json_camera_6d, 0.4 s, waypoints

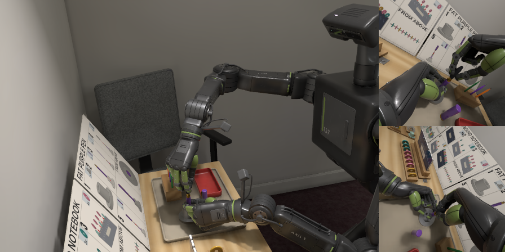R -4 176 1110, 7 92 40, -51 37 -77, 2, tips 15 39 124, 24 56 125, 5 55 125, -10 42 56, -22 42 51. L 4 228 1130, -51 -4 86, 83 -27 48, 0, tips 15 -40 123, 16 -61 125, 7 -45 63, -10 -43 56, -22 -42 51. Base. Camera 723, -7 -91 -41
{"right": {"position": [-0.004, 0.176, 1.110], "rotation": [0.856, 0.149, -0.496, -0.512, 0.375, -0.773], "gripper": 0.002, "thumb": [0.015, 0.039, 0.124], "index": [0.024, 0.056, 0.125], "middle": [0.005, 0.055, 0.125], "ring": [-0.010, 0.042, 0.056], "little": [-0.022, 0.042, 0.051]}, "left": {"position": [0.004, 0.228, 1.130], "rotation": [-0.212, -0.962, -0.171, 0.834, -0.269, 0.482], "gripper": 0.000, "thumb": [0.015, -0.040, 0.123], "index": [0.016, -0.061, 0.125], "middle": [0.007, -0.045, 0.063], "ring": [-0.010, -0.043, 0.056], "little": [-0.022, -0.042, 0.051]}, "base": [0.000, 0.000, 0.000]}

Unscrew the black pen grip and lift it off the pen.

{"right": {"position": [-0.006, 0.134, 1.094], "rotation": [0.855, 0.149, -0.496, -0.513, 0.375, -0.772], "gripper": 0.000, "thumb": [0.015, 0.051, 0.120], "index": [0.023, 0.050, 0.123], "middle": [0.005, 0.050, 0.123], "ring": [-0.011, 0.042, 0.056], "little": [-0.021, 0.041, 0.052]}, "left": {"position": [0.004, 0.228, 1.130], "rotation": [-0.211, -0.962, -0.172, 0.834, -0.268, 0.482], "gripper": 0.001, "thumb": [0.019, -0.076, 0.102], "index": [0.028, -0.009, 0.085], "middle": [0.007, -0.045, 0.063], "ring": [-0.010, -0.043, 0.056], "little": [-0.022, -0.042, 0.051]}, "base": [0.000, 0.000, 0.000]}
